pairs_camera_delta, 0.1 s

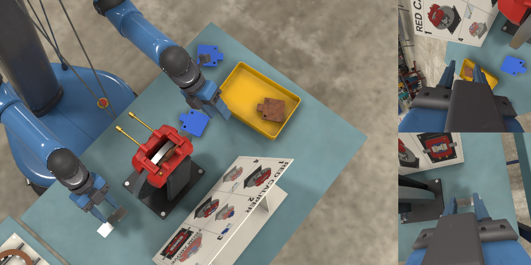R -256 222 1611, 41 64 65, -63 71 -30, 40. L 55 -53 1588, 52 57 63, -70 -13 70, 44. Base. Camera 1716, 4 -36 -93

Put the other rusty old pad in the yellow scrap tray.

R: position x=+0 y=+0 z=+0 | L: position x=-16 y=+6 z=-26 rotation rx=-6.4 ry=-5.4 rz=-4.6 | base forward=+0 left=+0 turn_left=+0.0
